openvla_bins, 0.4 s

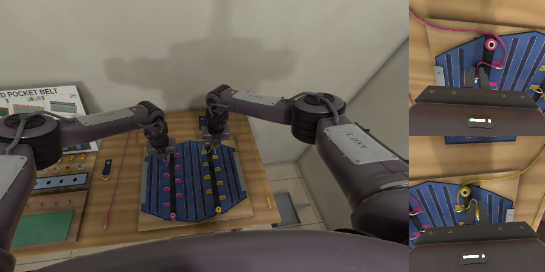R 44 44 820, 0 57 82, 99 -10 7, 8. L -167 98 803, 0 57 82, 99 -10 7, 8. Base. Camera 1591, 0 -57 -82

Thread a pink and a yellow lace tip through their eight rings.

129 141 134 128 128 128 0 128 128 128 128 128 128 1 128 128 128
